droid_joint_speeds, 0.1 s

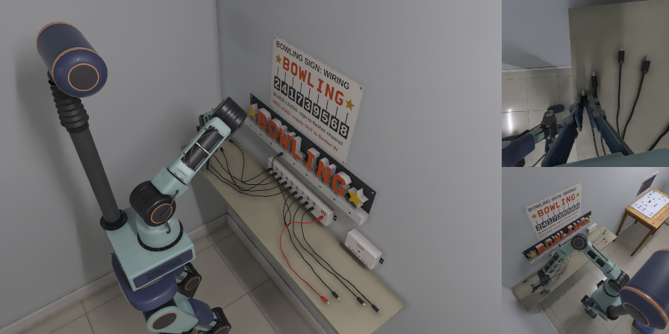R joints -7 60 49 100 -53 40 -22, 397 385 22, -4 17 -98, 98 21 0, 12. Torso joints 375. Base. Camera -145 -784 1205, 41 60 -68, 83 -56 1

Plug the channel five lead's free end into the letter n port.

[0.04, -0.09, 0.07, 0.03, 0.08, 0.07, -0.03, 1.00, 0.002, 0.000, 0.000, 0.00]
